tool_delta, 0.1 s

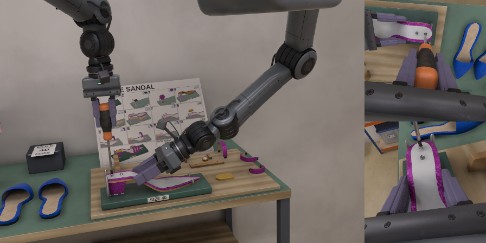R -152 426 1055, -88 45 -15, -17 0 99, 55. L -224 260 1044, 0 100 -1, -99 0 -10, 30. Base. Camera 504, -2 25 97, 100 7 0

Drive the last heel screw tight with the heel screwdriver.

R500500500500500500495 L502500504499500552492 B500500500
